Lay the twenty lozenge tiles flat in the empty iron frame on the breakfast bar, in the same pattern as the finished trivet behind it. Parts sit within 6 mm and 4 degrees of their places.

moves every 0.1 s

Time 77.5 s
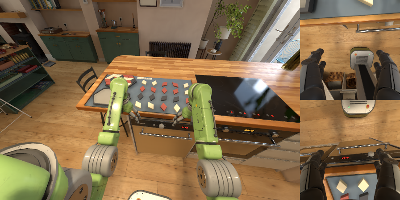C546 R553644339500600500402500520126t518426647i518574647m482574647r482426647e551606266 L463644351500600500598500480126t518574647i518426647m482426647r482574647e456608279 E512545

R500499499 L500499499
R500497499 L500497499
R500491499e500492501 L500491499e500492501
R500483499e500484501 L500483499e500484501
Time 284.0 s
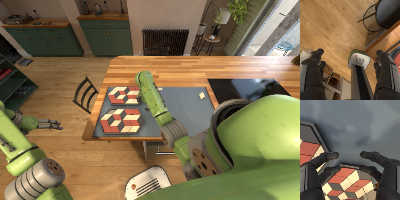C554 R493663359499600500568501427046t518469631i518531631m482531631r482469631e524619291 L363640297500600500575500567126t518574647i518426647m482426647r482574647e417603248 E475553

R552500514500494499500
R553500514500495499500
R553500514500495499500
R552500514500495499500
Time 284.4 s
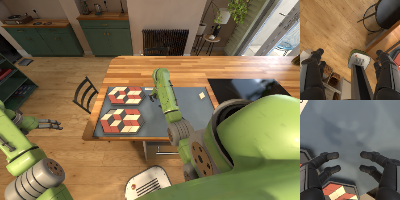C554 R516663365499600500574500433046t518469631i518531631m482531631r482469631e531617291 L363640297500600500575500567126t518574647i518426647m482426647r482574647e417603248 E475553

R552499514501495500500
R553499514501495500500
R553499514500495499500
R552500514500495499500
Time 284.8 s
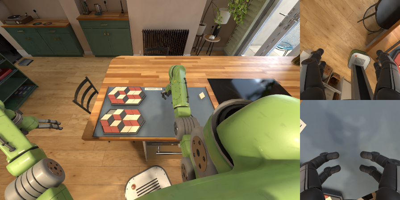C554 R539663372499600500579500439046t518469631i518531631m482531631r482469631e538615295 L363640297500600500575500567126t518574647i518426647m482426647r482574647e417603248 E475553

R551500514500495499500
R552499514501495499500
R552499513501495499500
R552499513500495499500
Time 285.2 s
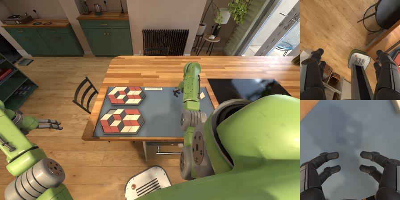C554 R561663378499600500583500445046t518469631i518531631m482531631r482469631e546612302 L363640297500600500575500567126t518574647i518426647m482426647r482574647e417603248 E475553

R552499514500495499500
R552499514501495500500
R552501514501494499500
R552504514501494499500
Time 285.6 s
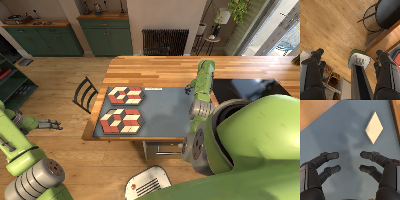C554 R584664385499600499588500452046t518469631i518531631m482531631r482469631e556607311 L363640297500600500575500567126t518574647i518426647m482426647r482574647e417603248 E475553

R552507514501495499500
R549510513501495499500
R537512510501496499500
R524511506501497499500
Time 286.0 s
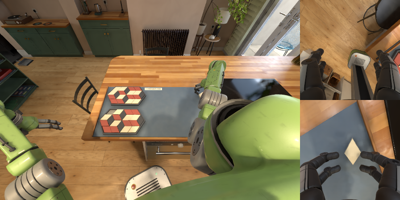C554 R602669390499600499591500458046t518469631i518531631m482531631r482469631e568601320 L363640297500600500575500567126t518574647i518426647m482426647r482574647e416603248 E475553

R511507502
R503502500
hold
R499499499
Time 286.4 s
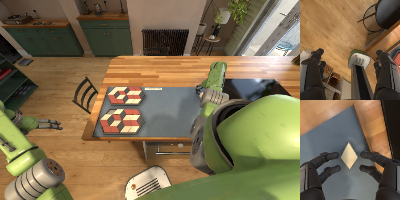C554 R605670390500600500591500459046t518469631i518531631m482531631r482469631e570601322 L363640297500600500575500567126t518574647i518426647m482426647r482574647e416603248 E475553

hold
hold
hold
hold
R498498498
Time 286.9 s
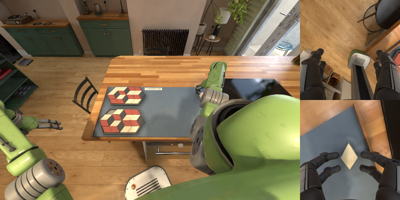C554 R605670391500600500591500459046t518469631i518531631m482531631r482469631e570601322 L363640297500600500575500567126t518574647i518426647m482426647r482574647e416603248 E475553

R497498497
hold
hold
hold
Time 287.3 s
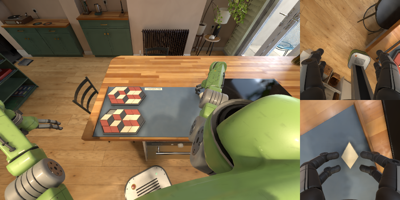C554 R604670390500600500591500459046t518469631i518531631m482531631r482469631e569601321 L363640297500600500575500567126t518574647i518426647m482426647r482574647e416603248 E475553

R499508499t500503500i500495500m500495500r500503500
R499516500t500504500
R499512499t500505500i500494500m500495500r500504500
Rt500505500i500495500m500495500r500506500
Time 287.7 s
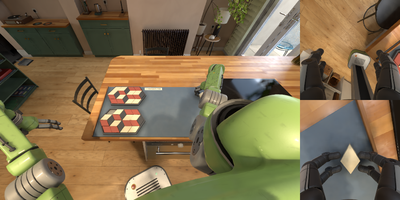C554 R604675390500600499591500459036t518473631i518526631m482526631r482472631e569603322 L363640297500600500575500567126t518574647i518426647m482426647r482574647e416603248 E475553

Ri500495500m500495500
Rt500503500i500495500m500495500r500506500
Rt500502500i500495500m500495500r500506500
Rt500503500i500494500m500495500r500506500
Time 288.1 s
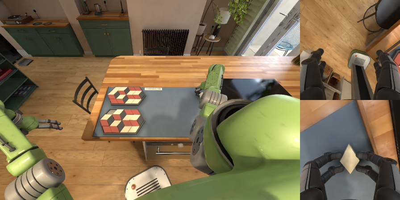C554 R604675390500600500591500459027t518477631i518520631m482520631r482478631e569603322 L363640297500600500575500567126t518574647i518426647m482426647r482574647e416603248 E475553

R500499499t500503500i500494500m500495500r500506500
Rt500499500i500498499m500499500r500502499
Rt500501498i500495497m500496497r500505497
Rt500503497i500492495m500493496r500509495
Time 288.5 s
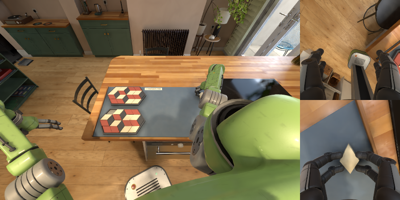C554 R604675391500600500591500459027t518477631i518520631m482520631r482478632e570603322 L363640297500600500575500567126t518574647i518426647m482426647r482574647e416603248 E475553

R500497499t500505497i500490494m500490495r500511494
R500494499i500490495m500491496r500511495
R499489499
R497484498
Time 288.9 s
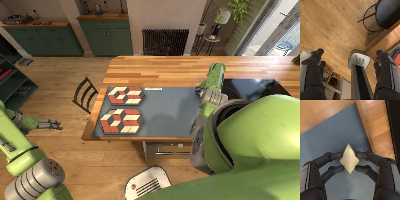C554 R604672391500600500591500459027t518477630i518520631m482520631r482478632e569602322 L363640297500600500575500567126t518574647i518426647m482426647r482574647e416603248 E475553

R487481495500501500500
R475480492500503500500
R461483489500504500500
R450487488500505500500
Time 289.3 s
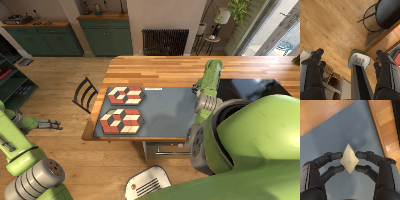C554 R591665388501600500589500455027t518477630i518520631m482520631r482478632e563604317 L362640297500600500575500567126t518574647i518426647m482426647r482574647e416603248 E475553

R445492486500506501500
R445495486499505501500
R445498486499505501500
R445499487499506500500
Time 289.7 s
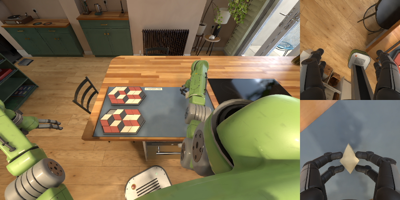C554 R568663382500600501585500447027t518477630i518520631m482520631r482478632e551610308 L363640297500600500575500567126t518574647i518426647m482426647r482574647e417603248 E475553

R445500486499506500500
R445500486500505501500
R446500486500505501500
R446499487499506501500
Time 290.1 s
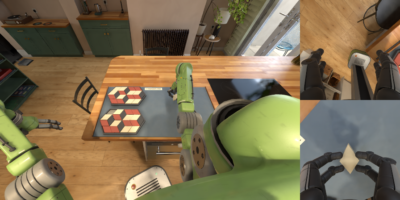C554 R545663377501600501580500441027t518477630i518520631m482520631r482478632e542614301 L363640297500600500575500567126t518574647i518426647m482426647r482574647e417603248 E475553

R447499487499506501500
R446500486500505501500
R446500486500505501500
R447499487500505501500
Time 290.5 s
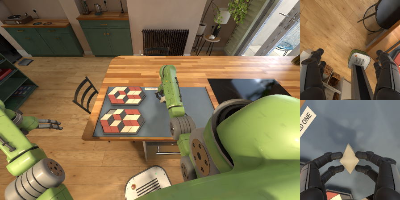C554 R521663371500600500575500434027t518477630i518520631m482520631r482478632e534616297 L363640297500600500575500567126t518574647i518426647m482426647r482574647e417603248 E475553

R447499487499505501500
R447499487499506501500
R447499487500506500500
R448500486500505500500
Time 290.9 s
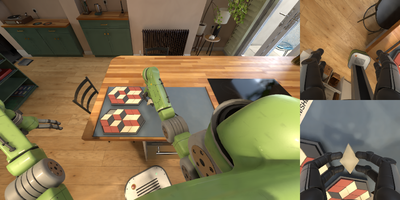C554 R498663366501600500569499428027t518477630i518520631m482520631r482478632e526617296 L363640297500600500575500567126t518574647i518426647m482426647r482574647e417603248 E475553

R448499487500505501500
R447499487500505501500
R448499487500505501500
R448499487500506501500
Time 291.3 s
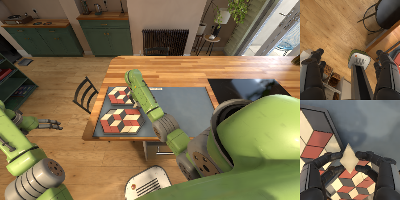C554 R474663360501600500563499423027t518477630i518520631m482520631r482478632e517618297 L363640297500600500575500567126t518574647i518426647m482426647r482574647e417603248 E475553

R448499487500506501500e474493504
R448499487500505501500
R448500487501505501500
R448501487501505501500
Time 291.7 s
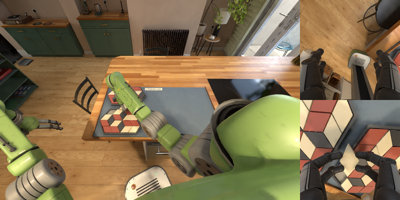C554 R451664355501600500557499418027t518477630i518520631m482520631r482478632e504615299 L363641297500600500575500567126t518574647i518426647m482426647r482574647e417604248 E475553

R448503487500505501500
R450504488500505501500
R462505490500505501500
R476505493
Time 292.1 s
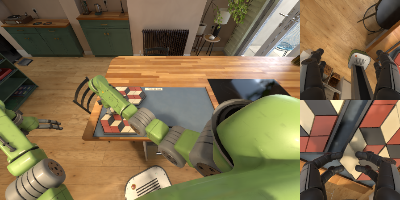C554 R432666350501600499550499414027t518477630i518520631m482520631r482478632e492611301 L363641297500600500575500567126t518574647i518426647m482426647r482574647e418604248 E475553

R490503497501501502500
R498501499501501502500
hold
hold
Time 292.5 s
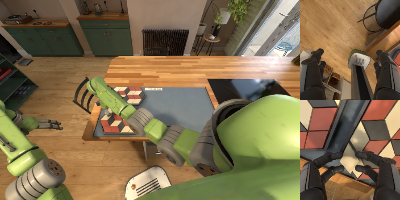C554 R430667350500600500550500413027t518477630i518520631m482520631r482478632e490611301 L363641297500600500575500567126t518574647i518426647m482426647r482574647e417604248 E475553

hold
hold
hold
hold
